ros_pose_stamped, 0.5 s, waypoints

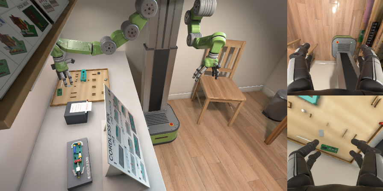R 147 -749 98, 0 1 -100, 89 46 1, 83, tips 19 -49 147, 18 50 147, -18 49 147, -18 -50 147. L 348 172 164, 0 0 -100, 0 -100 0, 126, tips 18 74 147, 18 -74 147, -18 -74 147, -18 74 147. Base. Camera 1145 -476 734, -75 21 -63, 23 97 5
right_pose: {position: {x: 0.1474, y: -0.7490, z: 0.0980}, orientation: {x: -0.519, y: -0.855, z: -0.005, w: 0.001}}
right_gripper: {position: 0.0832}
right_thumb: {thumb_x: 0.0187, thumb_y: -0.0494, thumb_z: 0.1467}
right_index: {index_x: 0.0184, index_y: 0.0498, index_z: 0.1467}
right_middle: {middle_x: -0.0184, middle_y: 0.0493, middle_z: 0.1470}
right_ring: {ring_x: -0.0184, ring_y: -0.0498, ring_z: 0.1466}
left_pose: {position: {x: 0.3477, y: 0.1716, z: 0.1636}, orientation: {x: 1.000, y: 0.000, z: -0.001, w: 0.000}}
left_gripper: {position: 0.1261}
left_thumb: {thumb_x: 0.0184, thumb_y: 0.0740, thumb_z: 0.1466}
left_index: {index_x: 0.0184, index_y: -0.0741, index_z: 0.1465}
left_middle: {middle_x: -0.0184, middle_y: -0.0741, middle_z: 0.1465}
left_ring: {ring_x: -0.0184, ring_y: 0.0741, ring_z: 0.1465}
base: {forward: 0.0000, left: 0.0000, turn_left: 0.000}

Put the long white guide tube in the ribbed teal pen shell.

right_pose: {position: {x: 0.0514, y: -0.7913, z: 0.0673}, orientation: {x: -0.697, y: -0.717, z: 0.000, w: -0.003}}
right_gripper: {position: 0.0836}
right_middle: {middle_x: -0.0184, middle_y: 0.0496, middle_z: 0.1470}
left_pose: {position: {x: 0.3473, y: 0.1714, z: 0.1637}, orientation: {x: 1.000, y: 0.000, z: 0.000, w: 0.000}}
base: {forward: 0.0001, left: 0.0000, turn_left: 0.000}
